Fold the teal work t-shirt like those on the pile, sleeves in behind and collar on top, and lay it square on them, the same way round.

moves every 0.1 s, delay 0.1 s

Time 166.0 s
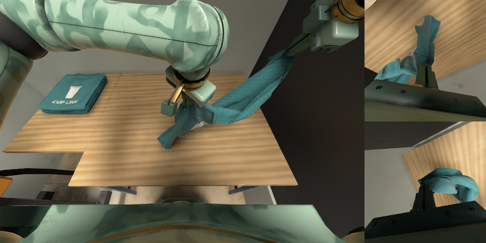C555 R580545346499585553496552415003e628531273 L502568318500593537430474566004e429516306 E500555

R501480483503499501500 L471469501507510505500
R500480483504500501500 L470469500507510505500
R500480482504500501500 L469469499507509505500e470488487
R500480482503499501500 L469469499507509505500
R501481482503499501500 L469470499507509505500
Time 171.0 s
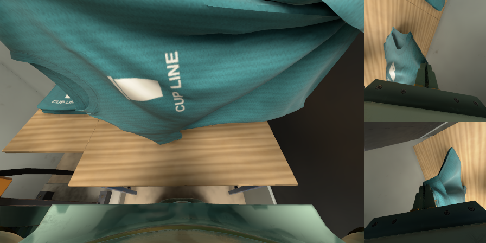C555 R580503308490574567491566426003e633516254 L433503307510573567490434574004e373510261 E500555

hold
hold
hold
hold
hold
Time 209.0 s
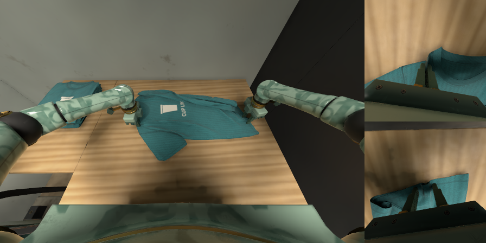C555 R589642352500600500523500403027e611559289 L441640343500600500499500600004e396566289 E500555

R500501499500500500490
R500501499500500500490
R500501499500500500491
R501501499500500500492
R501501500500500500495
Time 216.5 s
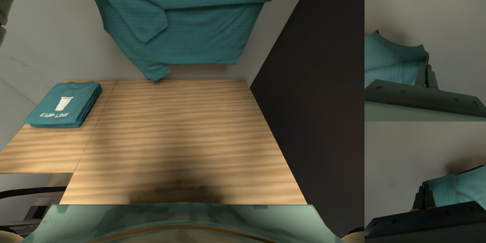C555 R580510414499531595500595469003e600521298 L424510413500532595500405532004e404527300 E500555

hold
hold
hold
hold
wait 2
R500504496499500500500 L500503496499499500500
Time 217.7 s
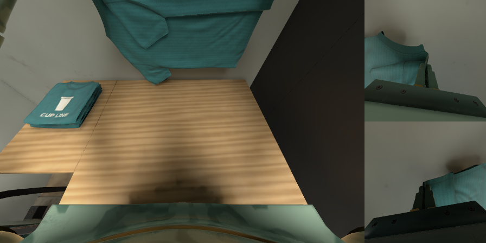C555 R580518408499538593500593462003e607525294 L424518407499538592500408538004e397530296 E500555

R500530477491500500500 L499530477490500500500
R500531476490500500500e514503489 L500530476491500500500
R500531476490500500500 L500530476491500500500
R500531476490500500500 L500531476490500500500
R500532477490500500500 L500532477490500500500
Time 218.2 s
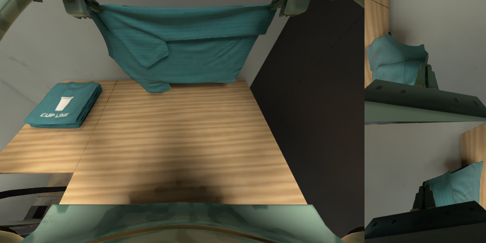C555 R580535396500553585500585447003e615529288 L424535395499553585500415553004e389535291 E500555

R500532479490500500500 L500531478490500500500
R500533479490500500500 L500532479490500500500
R500533480490500500500 L500533479489500500500
R500534481489500500500 L500534480489500500500
R500534482489500500500 L500534482489500500500
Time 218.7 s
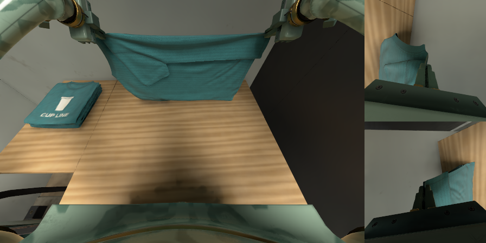C555 R580553384500567574500574433003e619533284 L424553383499568574500426568004e384539286 E500555

R500534483490499500500 L500534483490500500500
R500533484490500500500 L500533483490500499500
R500530486491500500500 L500530485491500499500
R500527488493500500500 L499526488493500500500
R500520491495500500500e502501498 L500520492495500500500
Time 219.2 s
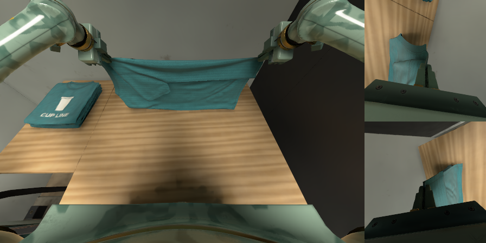C555 R580569377500578562500562422003e621536283 L424569376500579562499438579004e383543284 E500555

R500513494496500500500 L500514494496500500500e499499500
R500506497 L500506497e499499499
hold
L500500499
hold
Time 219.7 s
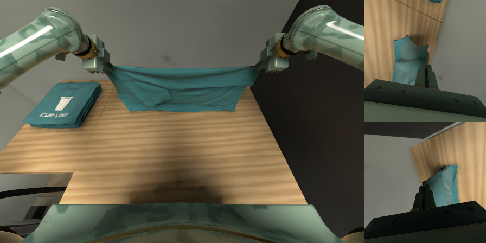C555 R580576374499582557500557418003e621536282 L424576373500582557499443582004e382544284 E500555

hold
hold
hold
B498500500
B487500500
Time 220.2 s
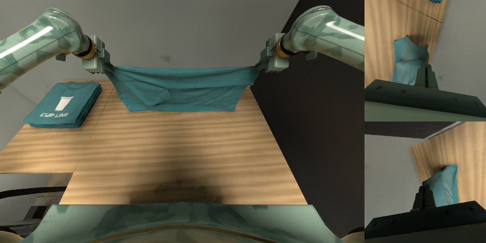C555 R580576374499582557500557418003e621536282 L424576373500582557499443582004e382544283 E500555

B472500501
B459500501
B451501501
B450501501
L499500500 B457500501
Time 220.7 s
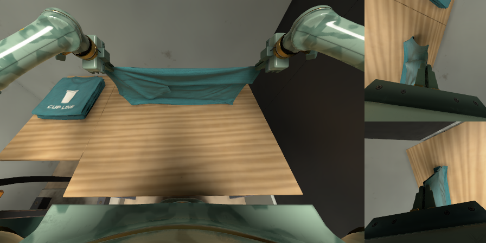C555 R580575374499582558500558418003e621536280 L424576373500582558499442582004e382544281 E500555

B468500501
B482500500
hold
hold
hold
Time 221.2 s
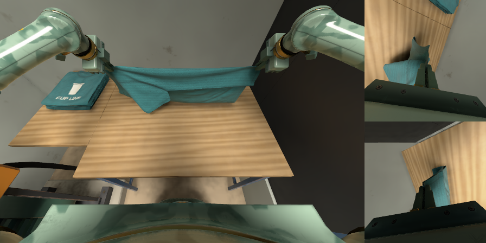C555 R580575374499582558500558418003e621536283 L424576373500582558499442582004e382544284 E500555

hold
hold
hold
hold
hold
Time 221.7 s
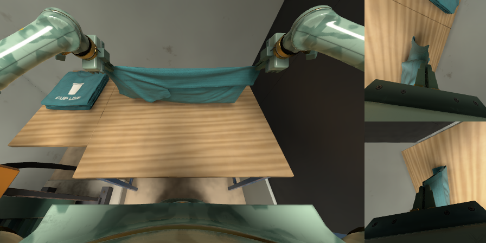C555 R580576374499582558500558418003e621536282 L424576373500582557499443582004e382544283 E500555

hold
hold
hold
hold
hold
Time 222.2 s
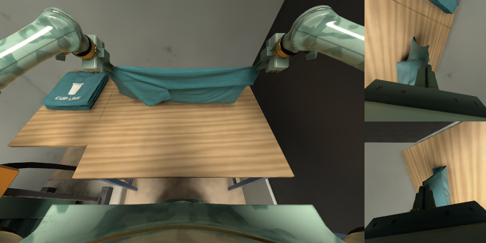C555 R580576374499582558500558418003e621536282 L424576373500582557499443582004e382544283 E500555

hold
hold
hold
hold
hold
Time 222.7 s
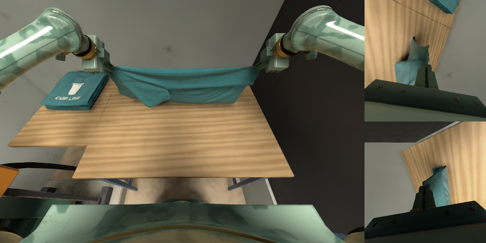C555 R580576374499582558500558418003e621536282 L424576373500582557499443582004e382544283 E500555

hold
hold
hold
hold
hold
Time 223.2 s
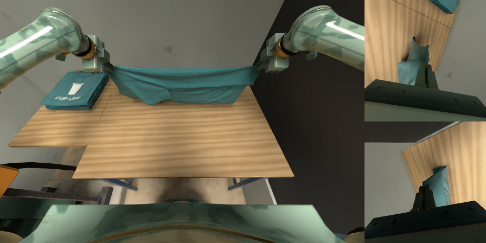C555 R580576374499582558500558418003e621536282 L424576373500582557499443582004e382544283 E500555

hold
hold
hold
hold
R500502494499500500500 L500502494499500500500
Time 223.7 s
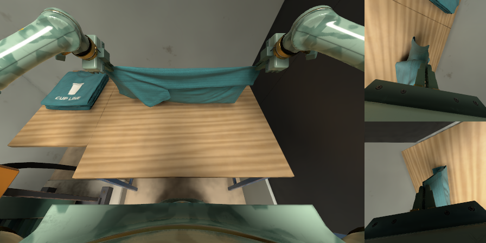C555 R580576374499582558500558418003e621536282 L424576373500582557499443582004e382544283 E500555

R501506488497500500500 L501505489497500500500
R501509481495500500500 L501509482495500500500
R502512476493500500500 L501512477493500500500
R501516472492500500500 L501515473492500500500
R501519469491501500500 L501518470491500501500
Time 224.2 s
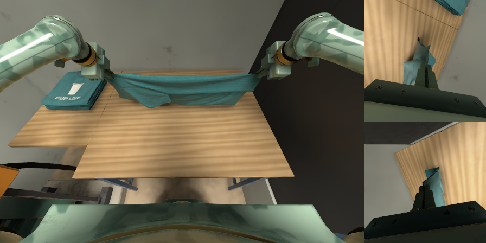C555 R580582363499587550500550413003e625537278 L425582363500587550499450587004e379544280 E500555

R501522469491501499500 L501521469491500501500
R501523470492500498500 L501523470492500501500
R500524471492500498500 L500524472492500502500
R500525472492500498500 L499525472492500502500
R500526472492500498500 L500526472492500502500
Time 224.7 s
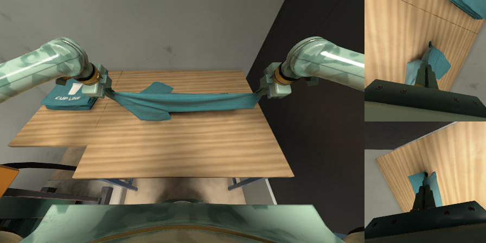C555 R581595347503593536501536407003e628540273 L425595347497593536501464593004e376546275 E500555

R500526473492501498500 L500526472492500502500
R500526473492501498500 L500526472492500502500
R499526473492500498500 L500526473492499502500
R499526473492500498500 L499526472492499502500
R500526473493500499500 L499525472493500502500
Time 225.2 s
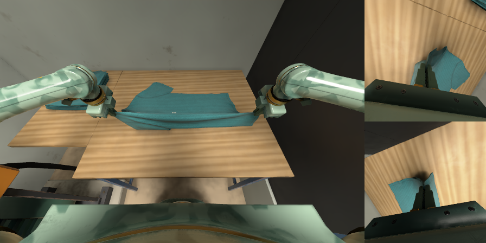C555 R580609332506597523502522403003e629543271 L425609332494597523501477597004e374550272 E500555

R500526473493500499500 L500526473493500501500
R500526473493501499500 L500525473493500501500
R500525473493501499500e501504497 L500525473493499501500
R500525473493501500500 L500525473493499501500
R500525473493500500500 L499526473493500501500
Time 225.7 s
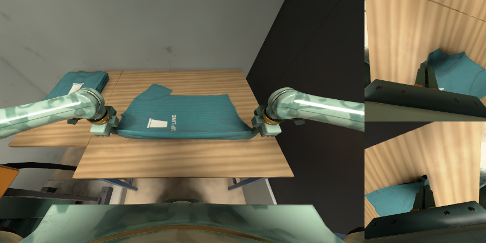C555 R581622319508599511501511401003e630546269 L425622319492599511500489599004e373553269 E500555

R500525473493500499500 L499525474493500500500
R500523476495501499500 L500523476494499500500
R500520480496501500500 L500519479496499500500
R500514485497500500500 L500514484498500500500
R500509489498500500500 L500509489498500500500
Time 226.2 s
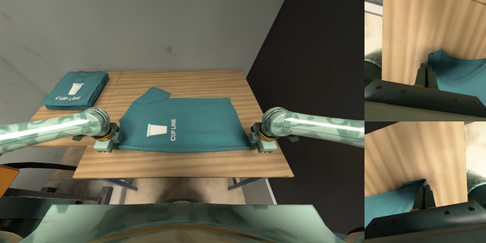C555 R581635306509600501500501400003e630551267 L425635305491600501500499600004e373558266 E500555

R500505494 L500505494
hold
hold
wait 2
R500499500500500500540 L500499500500500500540
R500499500500500500540 L500499500500500500540
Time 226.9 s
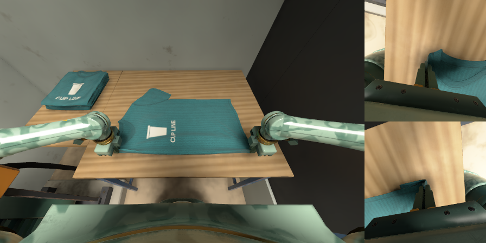C555 R581637304509600500500500400003e630552266 L425637304491600500500500600007e373559265 E500555

R500500499500500500540 L500500500500500500533
R500500499500500500522
L500500499
L500499499
hold
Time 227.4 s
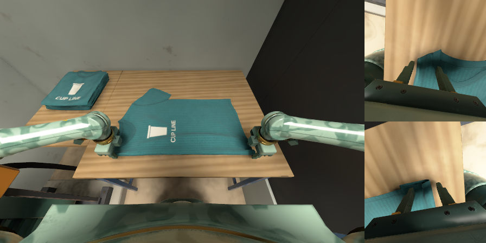C555 R581637304509600500500500400055e630552266 L425637304491600500500500600055e373559265 E500555

hold
R500496500 L500496500
R500489500500500501500 L500490500
R500483500 L500483500500500499500
R499479500500500502500 L500478501500500498500
R498477507500500502500 L500477507500500498500
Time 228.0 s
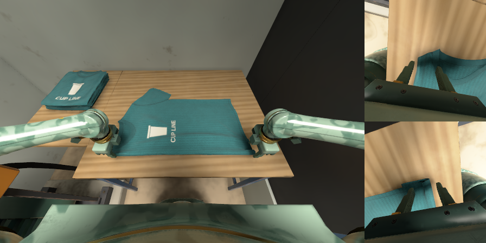C555 R581631304507600500500500400055e632549264 L425631304493600500500500600055e372556264 E500555

R497478518500500503500 L499478518500500497500
R496480530500500503500 L499481530500500497500
R496483540500500503500 L499483540500500497500
R495487544500500503500 L499487544500500497500
R496492544500500503500e485497527 L499492543500500497500e513498522
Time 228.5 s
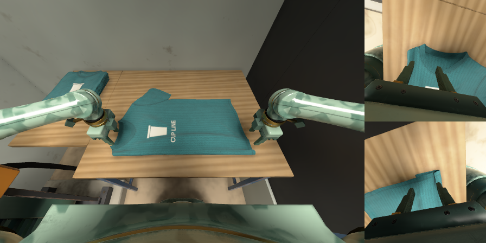C555 R579621319502600500500500400055e628547272 L425621319498600500500500600055e375553271 E500555

R496496542 L499497541
R496500540 L498500539
R496503539 L498503538
R497505539 L499505538
R498507538 L499507537
